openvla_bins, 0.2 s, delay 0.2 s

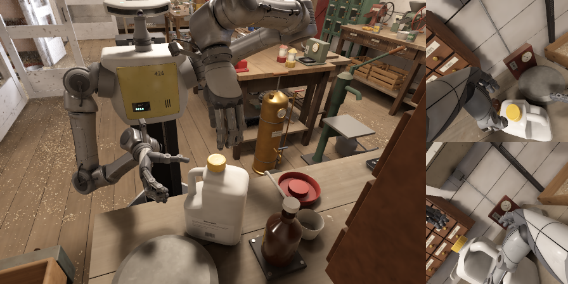R -98 89 666, 95 22 -20, -30 55 -78, 104, tips 8 -21 127, 25 124 128, 7 124 128, -11 125 124. L 11 -22 546, -1 81 58, -31 -56 77, 69, tips 12 -9 134, 25 -94 136, 6 -94 135, -11 -94 131. Camera 1516, 1 -81 -58

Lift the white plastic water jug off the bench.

139 131 126 128 128 128 255 128 128 128 128 128 128 128 128 128 128 128 128 128 127 127 128 128 128 170 128 128 128 128 128 128 128 128 128 128 128 128
